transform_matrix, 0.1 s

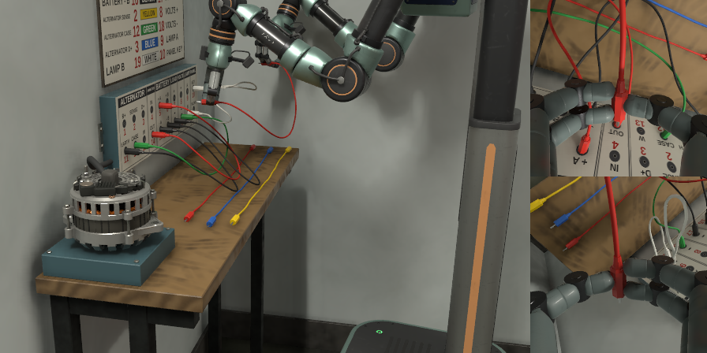R 515 -102 257, 22 44 -87, 28 83 49, 7, tips 0 -12 129, 12 12 130, -12 12 130. L 519 269 208, 18 6 -98, -42 91 -2, 6, tips 0 12 129, 12 -11 130, -12 -11 130. Base. Camera -134 1630 501, 34 -89 -30, -93 -35 1
right matrix: -0.935 0.282 0.215 0.515 0.351 0.826 0.442 -0.102 -0.053 0.489 -0.871 0.257; gripper: 0.007; thumb: 0.000 -0.012 0.129; index: 0.012 0.012 0.130; middle: -0.012 0.012 0.130
left matrix: -0.890 -0.416 0.185 0.519 -0.412 0.909 0.060 0.269 -0.193 -0.023 -0.981 0.208; gripper: 0.006; thumb: 0.000 0.012 0.129; index: 0.012 -0.011 0.130; middle: -0.012 -0.011 0.130
base: 0.000 0.000 0.000

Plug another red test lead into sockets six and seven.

right matrix: -0.935 0.282 0.215 0.516 0.351 0.825 0.444 -0.103 -0.052 0.490 -0.870 0.257; gripper: 0.000; thumb: 0.000 0.004 0.118; index: 0.012 -0.001 0.123; middle: -0.012 -0.002 0.122
left matrix: -0.932 -0.319 0.173 0.544 -0.316 0.948 0.045 0.247 -0.178 -0.012 -0.984 0.209; gripper: 0.000; thumb: 0.000 -0.003 0.119; index: 0.012 0.003 0.122; middle: -0.012 0.003 0.123
